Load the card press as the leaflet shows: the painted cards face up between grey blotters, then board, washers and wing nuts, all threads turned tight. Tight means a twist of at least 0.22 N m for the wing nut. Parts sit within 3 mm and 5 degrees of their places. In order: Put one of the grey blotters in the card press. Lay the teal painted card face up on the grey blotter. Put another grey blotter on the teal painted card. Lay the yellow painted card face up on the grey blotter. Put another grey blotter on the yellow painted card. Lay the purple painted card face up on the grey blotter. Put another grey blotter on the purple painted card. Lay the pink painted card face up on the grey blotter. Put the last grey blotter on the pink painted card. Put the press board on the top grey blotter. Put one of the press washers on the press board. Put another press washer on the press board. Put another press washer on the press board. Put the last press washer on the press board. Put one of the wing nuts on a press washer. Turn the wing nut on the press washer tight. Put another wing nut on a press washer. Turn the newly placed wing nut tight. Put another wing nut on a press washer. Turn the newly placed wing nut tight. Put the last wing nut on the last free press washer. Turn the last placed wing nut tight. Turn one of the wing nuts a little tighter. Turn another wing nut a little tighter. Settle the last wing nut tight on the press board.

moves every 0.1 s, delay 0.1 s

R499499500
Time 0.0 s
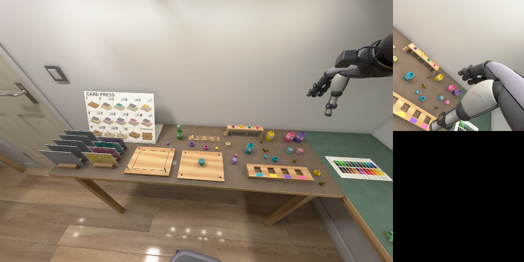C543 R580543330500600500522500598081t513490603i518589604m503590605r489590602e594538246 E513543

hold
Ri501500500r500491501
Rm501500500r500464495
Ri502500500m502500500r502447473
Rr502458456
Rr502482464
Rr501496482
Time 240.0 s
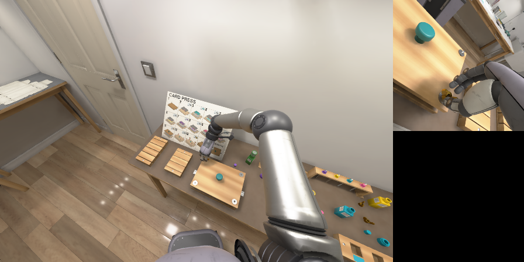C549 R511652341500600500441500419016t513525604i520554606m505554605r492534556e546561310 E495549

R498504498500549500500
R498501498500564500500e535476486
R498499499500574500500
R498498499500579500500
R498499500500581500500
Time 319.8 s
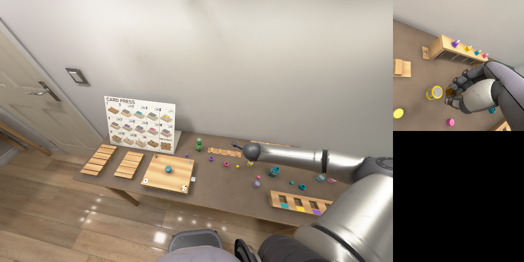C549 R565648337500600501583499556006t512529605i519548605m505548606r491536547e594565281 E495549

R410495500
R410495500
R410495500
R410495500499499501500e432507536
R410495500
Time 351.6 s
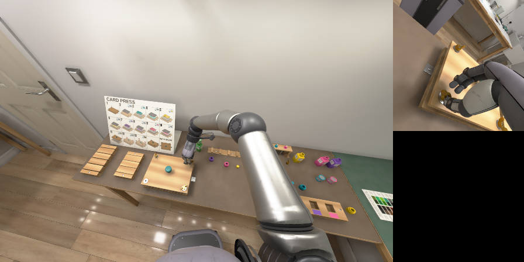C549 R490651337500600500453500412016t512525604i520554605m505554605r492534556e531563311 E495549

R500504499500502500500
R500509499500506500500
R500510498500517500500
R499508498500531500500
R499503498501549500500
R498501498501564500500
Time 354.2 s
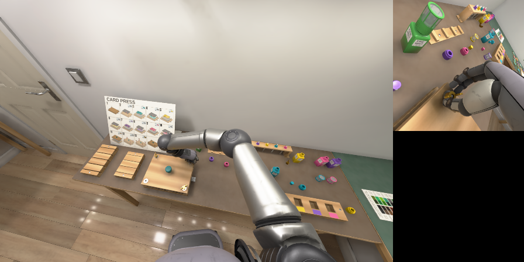C549 R489655338500600500599500489016t513525605i520554605m506553605r492534556e526580311 E495549

R501499498500581500500
R501499498500581500500
R500500497500581499500
R500500497500581499500
R500499497500581499500m499498500
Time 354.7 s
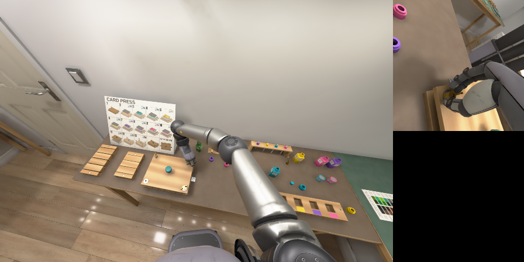C549 R490655337499600500537500407016t513525604i520554605m506554605r492534556e528587310 E495549

R500499497500581500500
R499499498500579500500
R499499498499576500500
R499499498499565501500
R499498498499551501500
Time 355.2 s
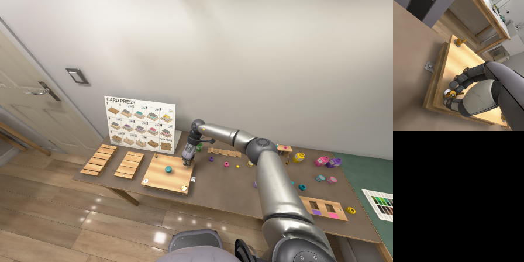C549 R489655337501600501437501422015t513526604i520554605m505554605r492534556e552588308 E495549

R499499498500532501500
Rt502501501m500498499
Rt502500501
R499499499500502500500
hold
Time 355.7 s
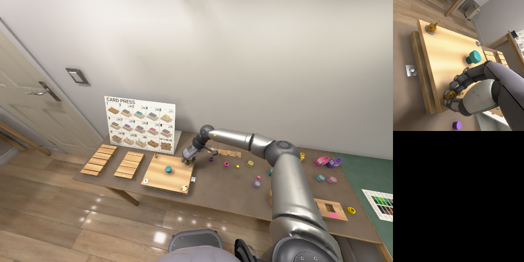C549 R489655336500600500409500459016t512525605i520554605m505554605r492534556e563586305 E495549

hold
R500497499500490500500t502499499i500502500m500501499
R500494499500478500500
R500490500500460500500t501498499
R500488500500445500500m500501500
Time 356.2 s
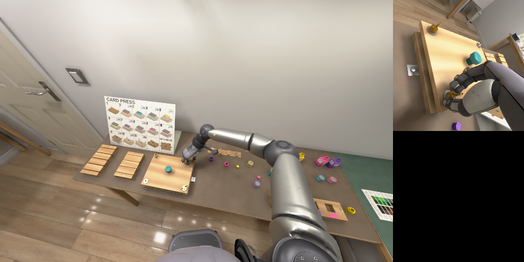C549 R489654336500600500412500452018t514524604i520555605m505554605r492534556e562587306 E495549

R499488501500432500500t499499500m500501501
R499490501500424500500
R499493500500420500500
R499495500500419500500
R499497500500418499500t499500500
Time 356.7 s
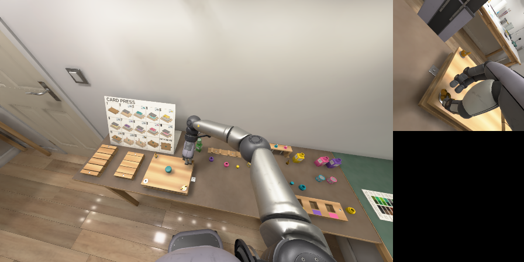C549 R490651337500600500479500402020t513523604i520555605m505555605r492534556e541586310 E495549

R499498501500418499500
R499498501500418499500e470482500
R499498501500418499500
R499499501500418499500
R498499500499418499500
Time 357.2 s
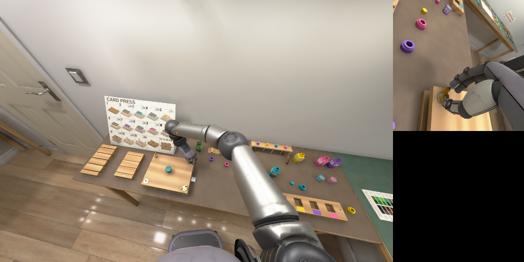C549 R490650338499600501577501436020t513523604i520555605m505555605r492534556e526581310 E495549

R498499500499418499500
R498499499499418499500
R498499498500418499500
R498500497500418500500
R498500496499418500500
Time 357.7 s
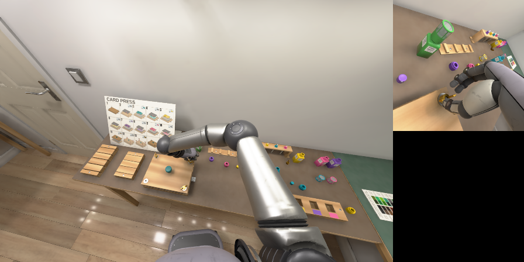C549 R489650338500600500592500540020t513523604i520555605m505555605r492534556e530569311 E495549

R498500496499418500500
R499499495499418499500
R499499495500418500500
R499499495500418500500e547480488
R500499495500418500500e541481487
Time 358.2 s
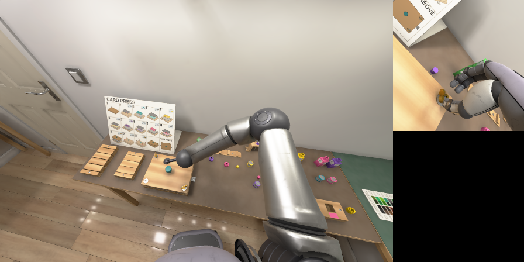C549 R488650338500600500506500600020t513523604i520555605m505555605r492534556e545558310 E495549

R500499496500418500500e524480489
R501499497500418500500
R501499498500418501500
R501498498499418500500t500502500i500498500m500498500
R502498498499418500500t500504499m500497499r500500499
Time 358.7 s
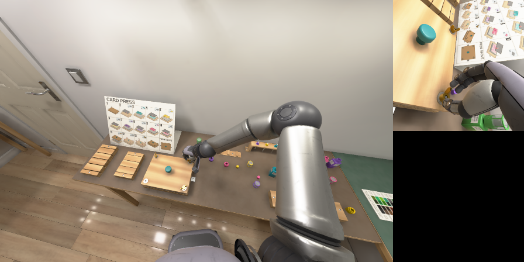C549 R488650337500600501414500551020t513523604i520555605m505555605r492534556e552550306 E495549

R503499498499418499500t500502500m500499500e464515510
R503499498499418499500t500504499i500498499m500498499
R503499498499420499500t500500501i501500500m500500501
R502501498498429499500t500502500i500498500m500498500
R501504499498442499500t501507498i499496499m500496498r500500498
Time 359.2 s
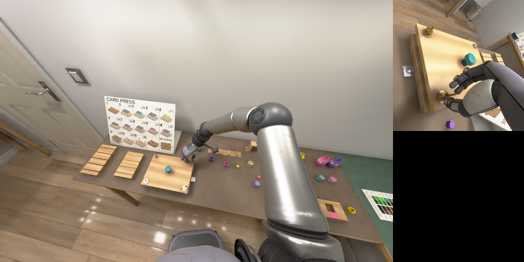C549 R489650337500600501415501447014t513527604i520553605m505553605r492534555e540555309 E495549

R500509499498464500500t500499500i500501500m500501500r500500501
R500511499499485500500r500500501
R500511498500509500500
R500507498500528500500
R500504497501548500500t500503499i500498499m500498499e528480498
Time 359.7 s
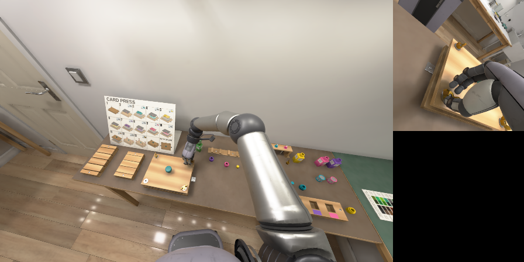C549 R490653337500600500449500414015t513526604i520553605m505553605r492534555e531564311 E495549

R499502497500562500500t500501500i500498500m500498500
R499501497500570500500t500504499i499499500m500498499
R498500497500574500500t501510497i499496499m500496498r500500498
R498499498500575500500t502517495i499494498m500493497
R497499499500575500500t503513496i499496499m500494498r500500497
